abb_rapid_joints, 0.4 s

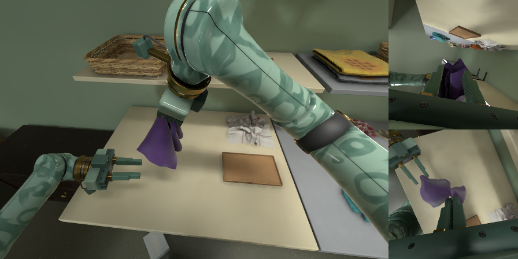R joints 82 0 -57 109 114 -137 62, 405 89 1169, 32 35 -88, 94 -19 27, 2. L joints -9 40 6 116 135 -81 -47, 356 206 987, 22 -95 -23, 97 24 -6, 37. Torso joints 367. Base. Head 6 46. Camera 136 8 1405, 69 7 -72, 10 -99 0
T_ROB_R: MoveAbsJ [81.7,0.3,-56.5,108.6,113.7,-136.9,61.8], vmax, fine, tool0;
T_ROB_R: g_MoveTo 2.3;
T_ROB_L: MoveAbsJ [-8.7,39.7,6.5,116.0,135.3,-81.5,-46.8], vmax, fine, tool0;
T_ROB_L: g_MoveTo 36.9;
Set_torso [366.9];
Set_base [0.0,0.0,0.0];
Set_head [5.8,45.8];

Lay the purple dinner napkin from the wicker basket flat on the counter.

T_ROB_R: MoveAbsJ [81.7,0.3,-56.5,108.6,113.8,-136.9,61.7], vmax, fine, tool0;
T_ROB_R: g_MoveTo 0.0;
T_ROB_L: MoveAbsJ [-2.9,40.5,1.9,111.6,142.0,-88.4,-51.2], vmax, fine, tool0;
